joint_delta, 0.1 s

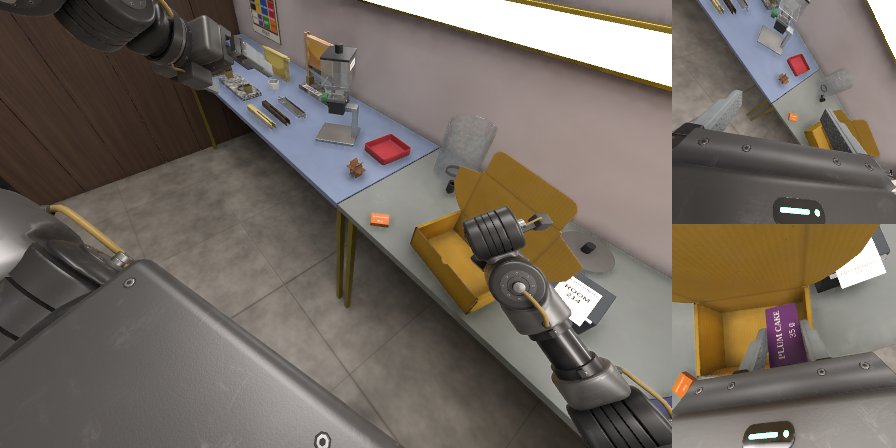R joints 45 6 -57 97 12 -112 -113, 597 -74 143, 52 -27 -81, -46 -89 0, 44. L joints 11 110 19 134 -66 -5 -9, 460 467 458, 77 4 -64, 32 -89 33, 110. Torso joints 771. Base. Camera 116 42 664, 55 35 -76, 54 -84 0

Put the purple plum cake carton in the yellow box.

R513464512437510488519499 L500501501501500501501500 B500500500
